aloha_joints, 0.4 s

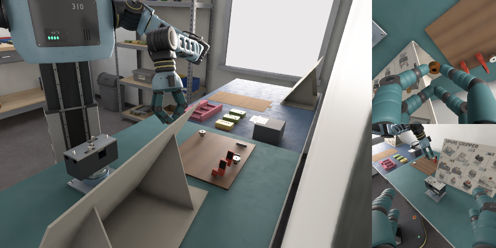R joints -32 50 59 127 -53 90 -137, 325 -301 352, 30 83 -48, 93 -37 -6, 112, tips 19 -66 131, 19 66 131, -19 66 131, -19 -66 131. L joints 49 49 -54 119 -126 92 137, 475 175 170, 30 -4 -95, 17 99 1, 13, tips 19 15 130, 19 -14 131, -19 -6 128, -19 6 128. Torso joints 798. Base. Camera 1032 -160 460, -74 52 -42, 56 83 4
[0.847, 0.849, -0.945, 2.075, -2.199, 1.610, 2.397, 0.12, 0.019, 0.015, 0.130, 0.019, -0.014, 0.131, -0.019, -0.006, 0.128, -0.019, 0.006, 0.128, -0.560, 0.877, 1.035, 2.214, -0.932, 1.571, -2.390, 1.00, 0.019, -0.066, 0.131, 0.019, 0.066, 0.131, -0.019, 0.066, 0.131, -0.019, -0.066, 0.131, 0.798, 0.000, 0.000, 0.000]

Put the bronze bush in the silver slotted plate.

[0.933, 0.520, -1.093, 2.021, -2.274, 1.672, 2.390, 0.00, 0.019, 0.005, 0.126, 0.019, 0.001, 0.124, -0.019, 0.000, 0.124, -0.019, -0.001, 0.125, -0.560, 0.877, 1.037, 2.214, -0.930, 1.572, -2.390, 1.00, 0.019, -0.066, 0.131, 0.019, 0.066, 0.131, -0.019, 0.066, 0.131, -0.019, -0.066, 0.131, 0.798, 0.000, 0.000, 0.000]
